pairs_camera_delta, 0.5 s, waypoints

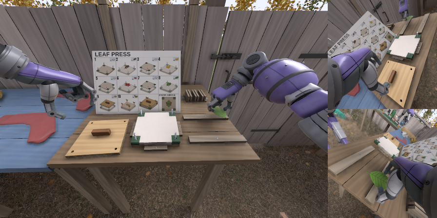R 247 12 496, 0 82 58, -98 10 -15, 29, tips 16 17 107, 16 78 108, 7 44 66, -10 42 59. L -248 1 318, 0 82 57, -56 48 -68, 42, tips 15 -8 117, 15 -86 119, 6 -44 74, -10 -40 66. Base. Head 0 35. Camera 336, 0 -82 -57

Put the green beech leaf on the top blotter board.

R: position x=-66 y=-24 z=-36 rotation rx=-0.1 ry=+0.0 rz=+0.0 grip=-15 thumb thumb_x=+0 thumb_y=+2 thumb_z=-1 index index_x=+0 index_y=-4 index_z=-1 middle middle_x=+0 middle_y=+0 middle_z=+1 ring ring_x=+0 ring_y=+0 ring_z=+1 | L: position x=+0 y=+1 z=+0 rotation rx=+0.0 ry=+0.6 rz=+0.5 grip=+1 thumb thumb_x=+0 thumb_y=+0 thumb_z=+0 index index_x=+0 index_y=+0 index_z=+0 middle middle_x=+0 middle_y=+0 middle_z=+0 ring ring_x=+0 ring_y=+0 ring_z=+0 | base forward=+0 left=+0 turn_left=+0.0 | head pan=+0.1 tilt=+0.0
